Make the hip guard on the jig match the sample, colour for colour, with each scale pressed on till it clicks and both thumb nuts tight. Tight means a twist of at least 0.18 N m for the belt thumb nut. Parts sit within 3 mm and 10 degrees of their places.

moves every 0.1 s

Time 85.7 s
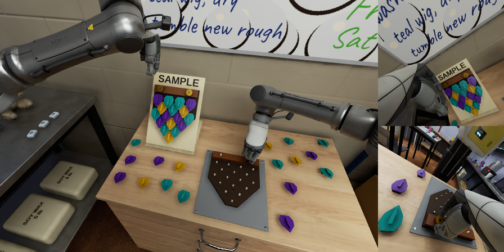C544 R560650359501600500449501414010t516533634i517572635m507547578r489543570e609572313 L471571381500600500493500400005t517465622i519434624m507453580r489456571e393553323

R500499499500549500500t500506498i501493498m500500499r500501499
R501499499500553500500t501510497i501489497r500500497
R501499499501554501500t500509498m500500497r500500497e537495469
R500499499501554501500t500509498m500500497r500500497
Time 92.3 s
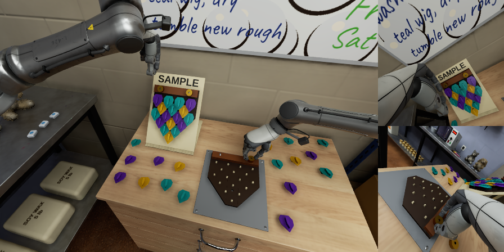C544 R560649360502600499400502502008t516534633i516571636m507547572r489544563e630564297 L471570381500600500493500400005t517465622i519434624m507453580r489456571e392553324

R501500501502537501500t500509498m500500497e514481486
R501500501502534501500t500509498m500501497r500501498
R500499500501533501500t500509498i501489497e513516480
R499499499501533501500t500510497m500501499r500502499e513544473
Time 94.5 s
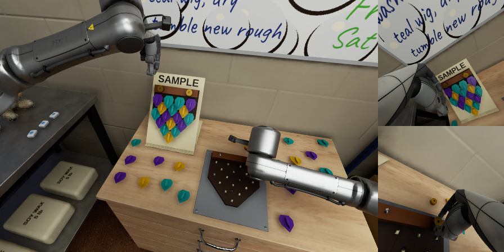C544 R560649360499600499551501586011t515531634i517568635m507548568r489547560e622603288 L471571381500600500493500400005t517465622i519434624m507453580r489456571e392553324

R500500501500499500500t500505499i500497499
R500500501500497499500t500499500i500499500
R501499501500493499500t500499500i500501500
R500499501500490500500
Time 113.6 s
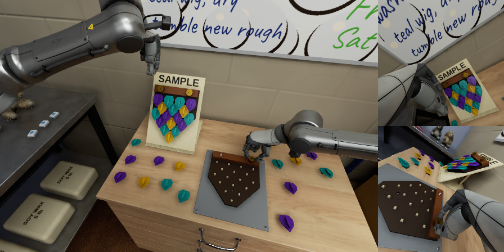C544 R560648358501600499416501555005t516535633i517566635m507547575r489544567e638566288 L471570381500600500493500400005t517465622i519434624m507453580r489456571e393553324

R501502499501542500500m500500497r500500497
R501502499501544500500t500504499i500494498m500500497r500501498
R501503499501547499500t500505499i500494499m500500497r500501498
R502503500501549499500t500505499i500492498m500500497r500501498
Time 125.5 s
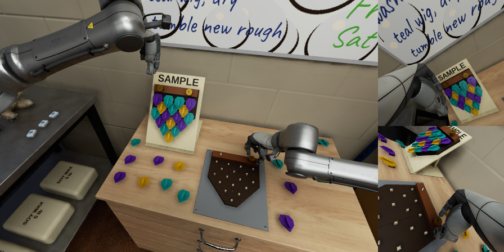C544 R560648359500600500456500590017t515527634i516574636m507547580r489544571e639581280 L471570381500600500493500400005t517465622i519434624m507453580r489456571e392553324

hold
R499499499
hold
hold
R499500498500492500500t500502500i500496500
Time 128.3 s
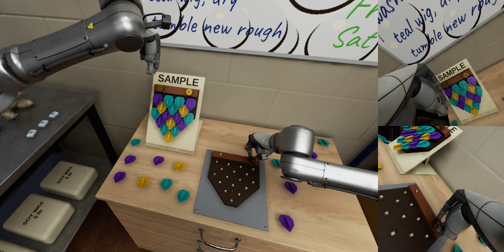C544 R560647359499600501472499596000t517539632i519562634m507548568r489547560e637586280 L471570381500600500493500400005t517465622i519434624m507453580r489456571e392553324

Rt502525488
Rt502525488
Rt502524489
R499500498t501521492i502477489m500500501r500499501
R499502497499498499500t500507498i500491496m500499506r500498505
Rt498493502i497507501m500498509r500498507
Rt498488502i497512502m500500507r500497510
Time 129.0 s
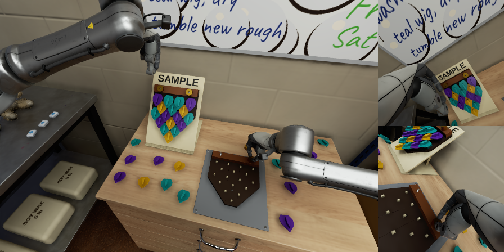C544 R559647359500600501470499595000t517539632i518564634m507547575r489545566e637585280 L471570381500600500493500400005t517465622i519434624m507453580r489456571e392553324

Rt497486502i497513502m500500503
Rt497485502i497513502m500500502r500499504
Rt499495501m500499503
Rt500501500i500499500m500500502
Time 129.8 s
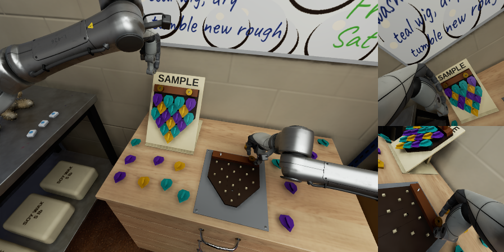C544 R559648358500600500468500595017t515527634i516575636m507546580r489543571e637586280 L471570381500600500493500400005t517465622i519434624m507453580r489456571e392553324

R500499498500477500500t501505500i500494500
R500498498500484500500t501508500i500494500
Ri500494499
Ri500499499
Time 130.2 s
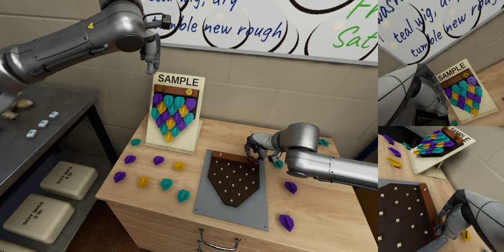C544 R560648358501600500451500587010t516533634i516571636m507546580r489543571e639580280 L471570381500600500493500400005t517465622i519434624m507453580r489456571e392553324

R500499499500502500500t500505499i501490498
R500499499500506500500t502518494i504477493m500501498r500500497
R500499499500509500500t503530487i506465486m500500496
R499500498500512500500t503529488i506468486r500500497
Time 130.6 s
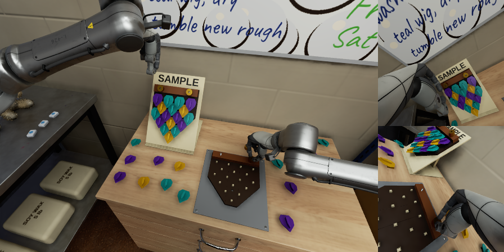C544 R560647359500600500460500592000t517540633i518563634m507547577r489543569e639582280 L471570381500600500493500400005t517465622i519434624m507453580r489456571e392553324

R499502497500513500500t502523490m500500497r500500497
R499502497499513500500t502525489i504473487m500500497r500500497
R499503497499512500500t502526488i504472486m500500497r500500497
R499503497500509500500t502524489i504473487m500500497r500501497
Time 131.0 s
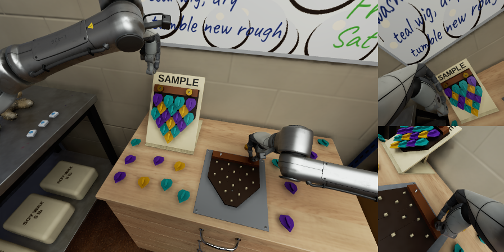C544 R560647359500600500477500597000t517540633i519562634m507547573r489543565e637587280 L471570381500600500493500400005t517465622i519434624m507453580r489456571e392553324

R499503497499506500500t502521490i503476489m500500497r500501497
Rt501519492i502479491m500500497r500501497
Rt501516493i502481492m500500497r500501497
Rt501515494i501483493m500501497
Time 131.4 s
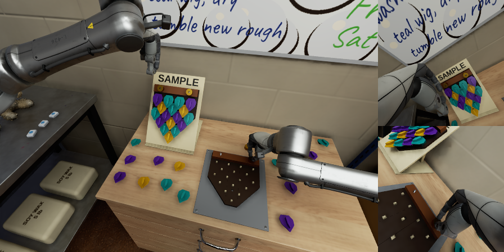C544 R560647359500600500480500598000t517540633i519562634m507547570r489545561e636588280 L471570381500600500493500400005t517465622i519434624m507453580r489456571e392553324

Rt501514494r500501499
R500499499500500500500t501514495i501484494r500502499
Rt501514495m500501499
Rt501514495
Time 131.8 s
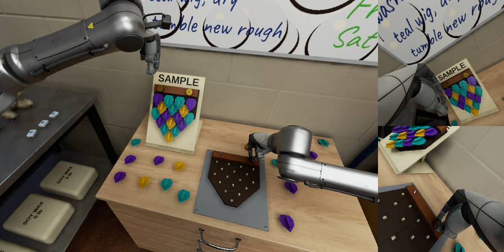C544 R559647359500600500480500598000t517539633i518562635m507549568r489547560e636588280 L471570381500600500493500400005t517465622i519434624m507453580r489456571e392553324

Rt501514495i502484493
R500499499500500500500t501514495
Rt501514495
Rt501514494
Rt501514494
Rt501515495
R501500498t501512496i502487495m500499501r500499501
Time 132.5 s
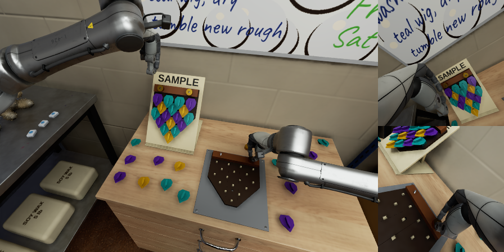C544 R559647359499600500479500598000t517539633i518562634m507549567r489547560e636588280 L471570381500600500493500400005t517465622i519434624m507453580r489456571e392553324

R501502497500498499500t499502499i500498498m500501504r500498505
R501503497t498491501i499508500m500499506r500498507
Rt498488502i498511501m499499510r500496508
Rt497485502i498512501r500498507
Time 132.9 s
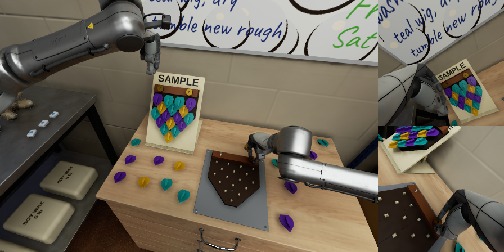C544 R559647359500600500477500597009t515531634i517567634m507547576r489543568e636588280 L471570381500600500493500400005t517465622i519434624m507453580r489456571e392553324

Ri498512502
Rt500497500i499509501m500500502r500501502
Rt500501500i500501500m500500502
Ri500497500
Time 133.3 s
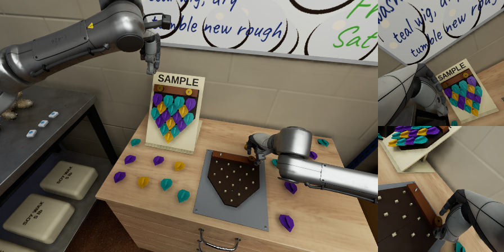C544 R560648358500600500478500597020t515526634i516577635m507547580r489543571e636588280 L471570381500600500493500400005t517465622i519434624m507453580r489456571e392553324

hold
hold
hold
R500499499500502500500
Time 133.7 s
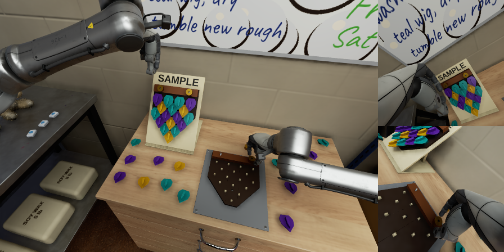C544 R560648358500600500478500598018t515527634i516575636m507547580r489543571e636588280 L471570381500600500493500400005t517465622i519434624m507453580r489456571e392553324

R500500499500514500500t501503500i500496500
R499500498500524500500t501507500i500492500
R499500498500519500500t501510500i500492500
R499500499t501504500i500499499
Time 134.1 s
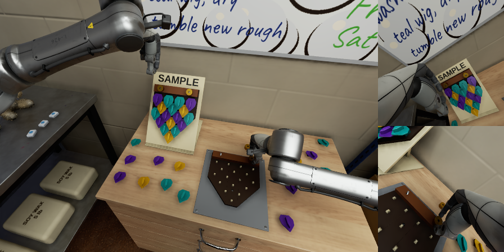C544 R560648358499600500503500600010t516533635i516571636m507547580r489543571e633594281 L471570381500600500493500400005t517465622i519434624m507453580r489456571e392553324

R499500499500502500500t500499500i501497499
R500500498500502500500t501512496i503483495m500500499r500500499
R500499499500506500500t503526490i505470489m500500496r500500497
R499499499500509500500t504535485i507461483
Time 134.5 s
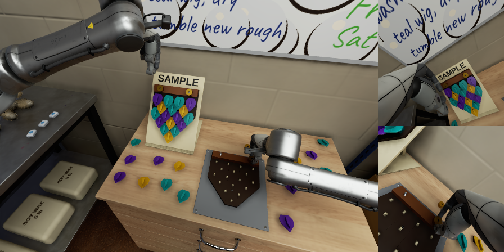C544 R560648358499600500510500600008t516534634i518569636m507547578r489543569e632595281 L471570381500600500493500400005t517465622i519434624m507453580r489456571e392553324

R499499498500512499500t504534485i506463483m500500497r500500497
R498500498500513499500t504533485m500500497r500500497e489507509
R498503498499512500500t502525488i505472486m500500497r500500497
R498503498499512500500t502526488m500500497r500500497
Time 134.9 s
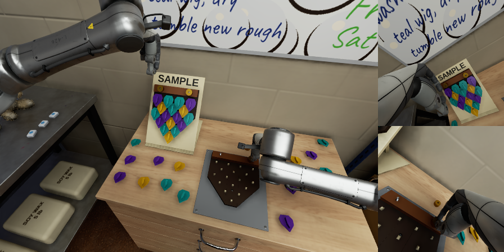C544 R560647359500600500527500596000t517541632i518562634m507548574r489544566e628598284 L471570381500600500493500400005t517465622i519434624m507453580r489456571e392553324

R497503497500509500500t502524488i505473486m500500497r500501497
R497503497500506500500t502522490i504476488m500500497r500501497
Rt501518492i502479490m500500497r500501497
R498503498499502500500t501516494i503481492m500500497
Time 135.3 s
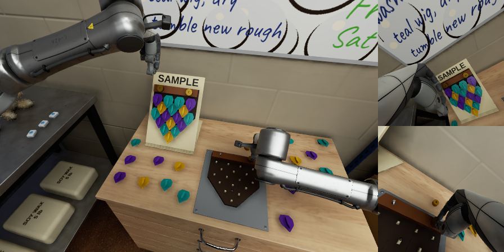C544 R560647359500600501535499594000t517542632i520562634m507548571r489545562e626600285 L471570381500600500493500400005t517465622i519434624m507453580r489456571e392553324

Rt501514494i503482492m500500497r500501498
Rt500513495i499483493m500501498
R500499499500500500500t500513495i501484493r500502499
R500499499t501513495
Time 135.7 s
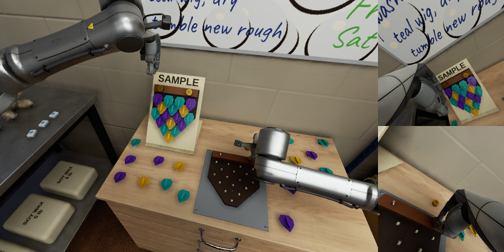C544 R560647359500600501535499594000t517540633i517562634m507548568r489546560e626600285 L471570381500600500493500400005t517465622i519434624m507453580r489456571e392553324

Rt501514495
Rt501514495i503484494
Rt501514495
R499501498500499500500t500509497i502489496m500500502r500499502
R498504497499497500500t499499500i500500499r500498506
R498504497499497500500t498489501i499510501m500499507r500498507
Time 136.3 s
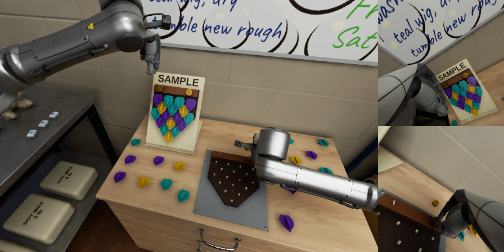C544 R560647359500600501533499594000t517540632i517563634m507548569r489546563e626600285 L471570381500600500493500400005t517465622i519434624m507453580r489456571e392553324

Rt498487502i499512501m500499510r500499506
Rt497484502i499513502r500499506
Rt499492501i499513502m500500506r500499504
Rt500498500i499513502m500500502
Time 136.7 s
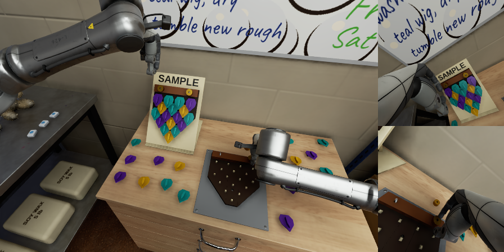C544 R560647358500600501532499595015t515526634i517568634m507547579r489544571e627600285 L471570381500600500493500400005t517465622i519434624m507453580r489456571e393553324

Rt500501500i498514502
Ri498514503
Rt500501500i499504501
Ri500495500
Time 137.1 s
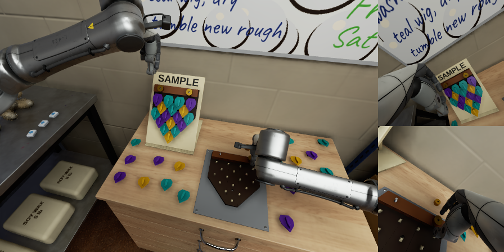C544 R560649358500600500532500595021t515527634i515582636m507547580r489544571e626600284 L471570381500600500493500400005t517465622i519434624m507453580r489456571e392553324

Ri501493499
Ri501494499
hold
R499500500500495500500t500502500i500496500
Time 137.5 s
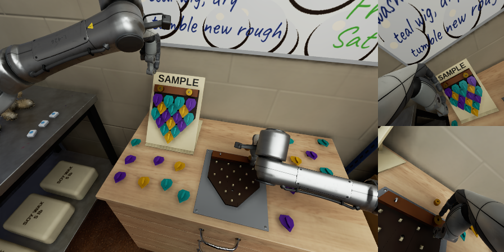C544 R560648358500600500532500595018t515527634i517575635m507547580r489544571e626600285 L471570381500600500493500400005t517465622i519434624m507453580r489456571e392553324

R498500500500485500500t501505500i500494500
R498499500500481500500t501508500i500491500
R499499499500488501500t500501499i500497499
R499499499500497501500t500509497i502488496m500500498r500500498
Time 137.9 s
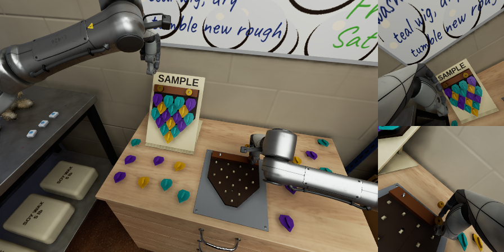C544 R559649359500600500512500599011t516532634i516572636m507547580r489544571e630596283 L471570381500600500493500400005t517465622i519434624m507453580r489456571e392553324

R499499499500501500500t502521492i505476491m500500496r500500497
R499499499500503500500t503532487i506466485r500500497
R499499498500507500500t503530487m500500497r500500497
R499499498500511500500t503531487i504466485m500500497r500500497
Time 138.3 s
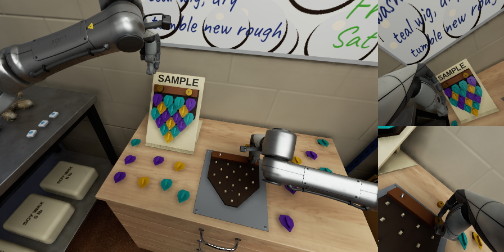C544 R559649359500600499517501599007t516535633i518570635m507547576r489544568e629597283 L471570381500600500493500400005t517465622i519434624m507453580r489456571e392553324

R498499499500513500500t503530488m500500497r500500497
R498500499500513500500t503529488m500500497r500500497e489507508
R499501498500512500500t503528489m500500497r500501497
R499503498500511500500t502525489m500500497r500501497
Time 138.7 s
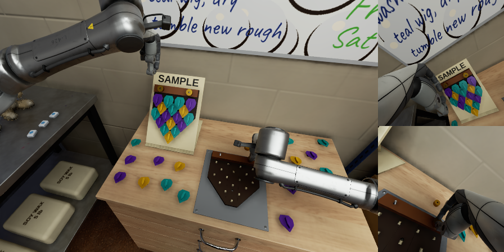C544 R559648359499600500535500594000t517541631i519562634m507547572r489544564e625600286 L471570381500600500493500400005t517465622i519434624m507453580r489456571e392553324

R498504498500508500500t503526488i504472486m500500497
R498504498500505500500t502526488m500501497r500501498
R498504498499503500500t502526488
Rt502526488i504473486r500501499
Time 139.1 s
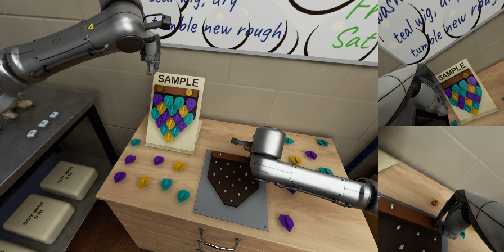C544 R559648359499600500542500591000t517540632i518562634m507548568r489545561e623602287 L471570381500600500493500400005t517465622i519434624m507453580r489456571e392553324

Rt502524489i504475487m500501499r499501499
Rt502523490i504476488
R500499499500500500500t502523490
Rt502523490i504476489
Rt502523490
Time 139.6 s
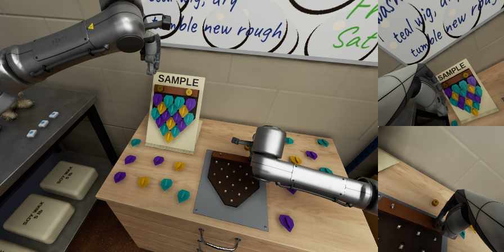C544 R559647359499600500541501591000t517540632i517562634m507549567r488546560e624601286 L471570381500600500493500400005t517465622i519434624m507453580r489456571e392553324

Rt502523490
R500499499500500500500t502523490
Rt502523490
Rt502523490
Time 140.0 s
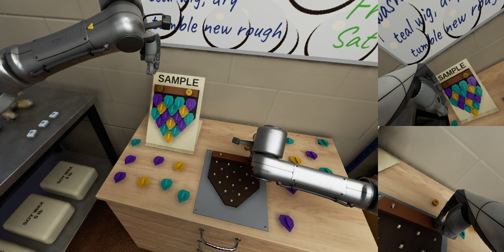C544 R560647359499600499540501592000t517539632i517562634m507549567r488546560e624601286 L471570381500600500493500400005t517465622i519434624m507453580r489456571e392553324

R499499499t502524490
Rt502523490i505477489
R498501498t501517493i503484492m500500502r501499502
R498504497500500499500t499501499i501498498m500499505r501498506
Rt498490501i499510501m500497509r500499508
Rt498487502i499512502m500499506r500500507
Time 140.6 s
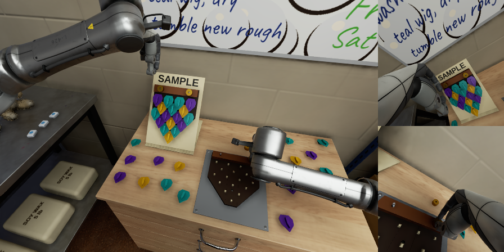C544 R559648359500600500540500592000t517540632i518564633m507547572r489544566e624602286 L471570381500600500493500400005t517465622i519434624m507453580r489456571e392553324

R499504498500500500500t497484503i498513502m500500504r500499506
Rt497486502i498513502m500500502
Rt500497501i499511502m499500502
R500499500t500502500i500501500m499500502
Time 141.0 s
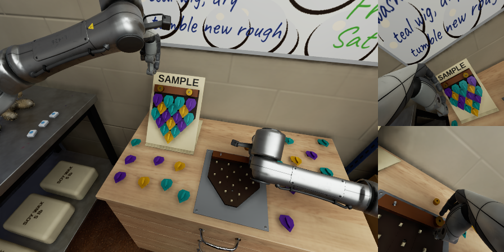C544 R559649358500600500540501592023t514524634i516578636m507547577r489544571e624602285 L471570381500600500493500400005t517465622i519434624m507453580r489456571e392553324

Ri501496500m500500502
Rm500500502
Rm500500502
hold
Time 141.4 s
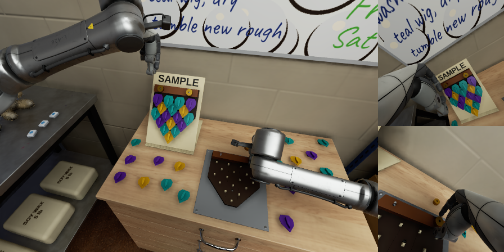C544 R559649359499600500540501592017t515527634i517575636m507547579r489543571e624602286 L471570381500600500493500400005t517465622i519434624m507453580r489456571e392553324

R500499499500499500500t500501500i499498500
R500499498500489500500t501505500i500494500
R501499497501480499500t501508500
R501499498501484500500t501505500i500493500
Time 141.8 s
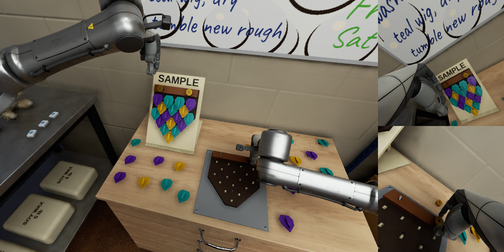C544 R559649358501600500522500598011t516532634i516572636m507547580r489543571e627600284 L471570381500600500493500400005t517465622i519434624m507453580r489456571e392553324

Rt501504500i500498499
R500500499500500500500t500505498i501491497
R500500499500502500500t502519493i504478492m500500498r500500497
R500499499500506500500t503531487i506466486m500500496
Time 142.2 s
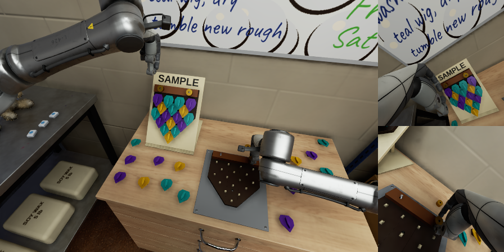C544 R560649358500600500522500597009t516534634i517570635m507547579r489544570e628599283 L471570381500600500493500400005t517465622i519434624m507453580r489456571e392553324

R499499498500509500500t504535485i507463484r500500497
R499499498500511500500t504534485m500500497r500500497e491506507
R499499498500513500500t504533486m500500497r500500497
R500500498500513500500t503533485i507464483m500500497r500500497
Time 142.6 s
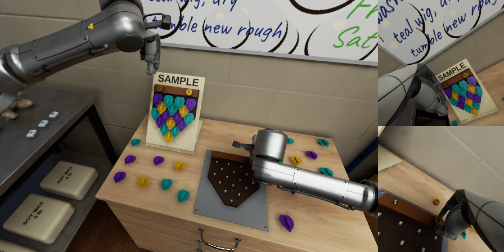C544 R559649358500600500539500592007t516534634i516569635m507547574r489544566e625602285 L471570381500600500493500400005t517465622i519434624m507453580r489456571e392553324

R499500498500512499500t503533485m500500497r500500497
R499500498500509499500t504533485m500500497r500501497
R499500499500506500500t503533485m500500497r500501497
R500500498500504500500t503533486m500500497r500501497
